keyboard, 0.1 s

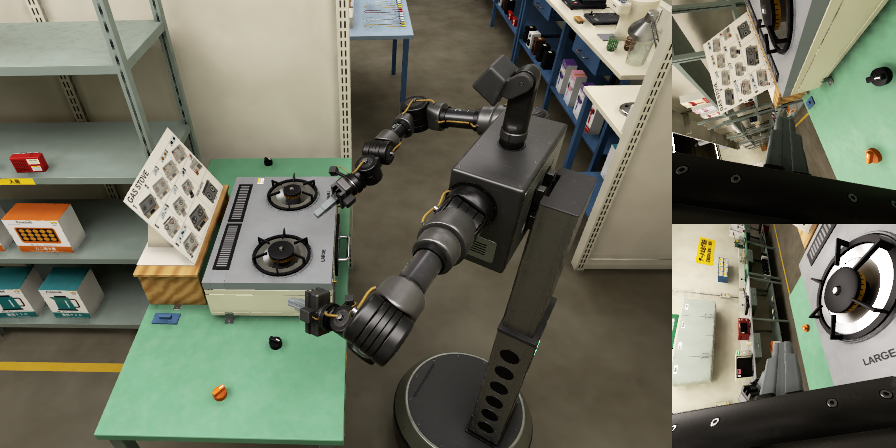R -85 932 1135, -76 34 -56, 2 86 50, 0. L -149 1002 847, -71 33 62, -4 87 -50, 0. Base. Camera 2120, -2 65 76, 100 4 0

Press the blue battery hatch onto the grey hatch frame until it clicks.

B 29 0 0.0
